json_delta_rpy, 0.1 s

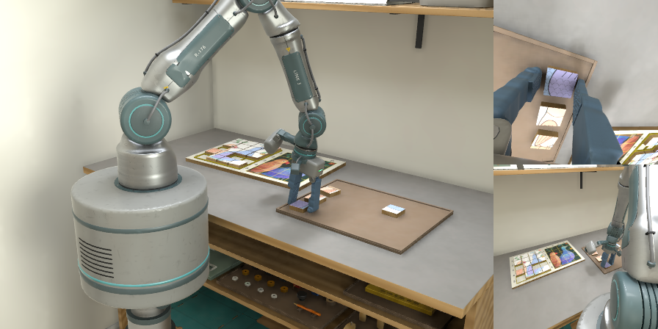R 368 -246 29, 1 20 -98, 9 97 20, 56. Base. Camera -933 -968 652, 78 53 -33, 56 -83 0

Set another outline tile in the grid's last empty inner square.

{"arm": {"grip": 0.47}}
